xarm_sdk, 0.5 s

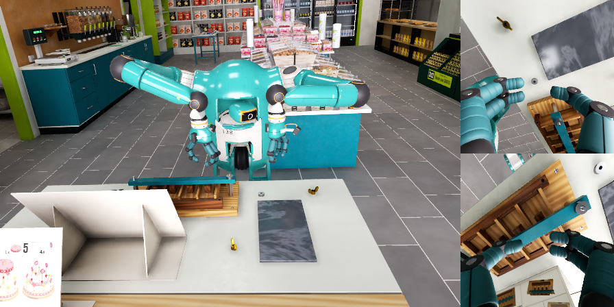R 381 -125 157, -1 -1 -100, 49 87 -1, 38, tips 0 -30 130, 12 25 131, -12 25 130. L 388 146 170, 1 1 -100, 91 -42 0, 37, tips 0 28 129, 12 -26 131, -12 -26 131. Base. Camera 1518 65 696, -91 -7 -40, -5 100 -5
right.set_servo_cartesian([380.6, -125.0, 156.7, -179.6, -0.1, 150.9])
right.set_gripper_position(256)
right.move_thumb(0.0, -29.8, 129.6)
right.move_index(11.5, 25.3, 130.6)
right.move_middle(-11.5, 25.2, 130.2)
left.set_servo_cartesian([387.6, 146.2, 169.8, 179.8, -0.6, 65.1])
left.set_gripper_position(247)
left.move_thumb(0.0, 27.6, 129.3)
left.move_index(11.5, -26.3, 130.9)
left.move_middle(-11.5, -25.9, 130.9)
base.move(0.0, 0.0, 0.0)

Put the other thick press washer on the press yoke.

right.set_servo_cartesian([366.5, -6.6, 142.3, -179.8, -0.2, 150.9])
right.set_gripper_position(245)
right.move_thumb(0.0, -27.5, 129.4)
right.move_index(11.5, 25.7, 130.7)
right.move_middle(-11.5, 25.5, 130.3)
left.set_servo_cartesian([387.3, 213.7, 176.8, 179.5, -0.2, 99.9])
left.move_thumb(0.0, 27.5, 129.3)
left.move_index(11.5, -26.4, 130.8)
left.move_middle(-11.5, -25.5, 130.8)
